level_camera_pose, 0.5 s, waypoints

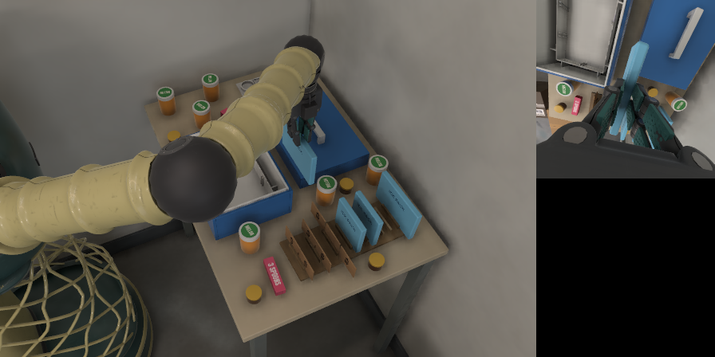R 78 916 840, 1 100 -1, 91 -1 41, 16. Base. Camera 1161, 0 79 61, 100 0 0
R520729460501600499591499541016 B500500500

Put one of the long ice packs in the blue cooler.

R494731472501600500591499541000
